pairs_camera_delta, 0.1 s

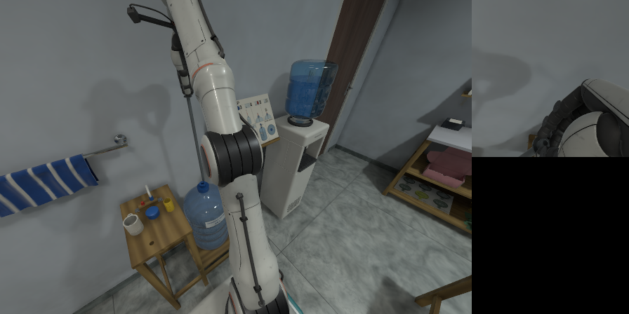R -187 -260 607, 1 80 59, -26 -57 78, 6, tips 22 52 177, 34 82 179, 9 75 178, -15 61 79, -31 59 72. Base. Camera 698, 0 -80 -60

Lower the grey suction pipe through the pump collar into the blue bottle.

position x=+0 y=+0 z=+0 grip=-6 thumb thumb_x=+2 thumb_y=+10 thumb_z=-3 index index_x=-2 index_y=-10 index_z=-3 middle middle_x=+0 middle_y=+0 middle_z=+0 ring ring_x=+0 ring_y=+0 ring_z=-1 little little_x=+1 little_y=-1 little_z=+1 | base forward=+0 left=+0 turn_left=+0.0
